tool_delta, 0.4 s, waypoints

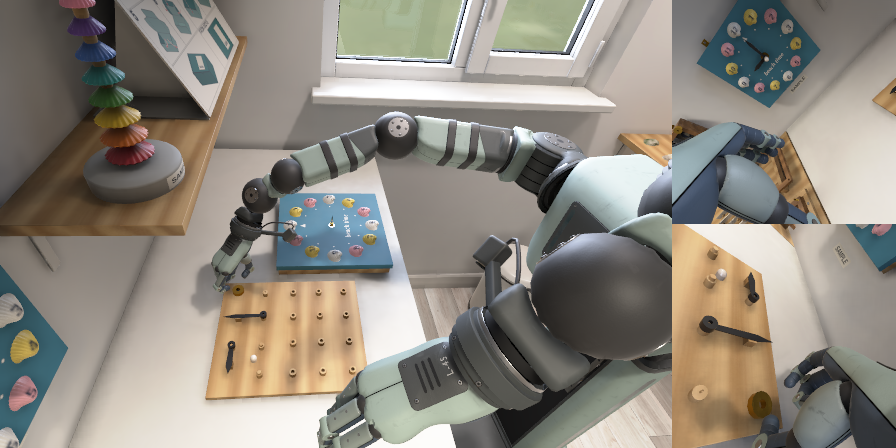R -172 638 499, 0 100 0, -63 0 -78, 20, tips 14 17 90, 14 63 92, 5 36 62, -8 34 55. L 66 338 124, 0 100 0, 98 0 19, 81, tips 13 10 103, 18 -89 104, 3 -89 105, -11 -90 102. Base. Camera 672, 4 67 74, 100 -7 0

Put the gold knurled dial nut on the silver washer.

R501501526499500500500t500500500m500500500r500500500 L500500500 B500500500
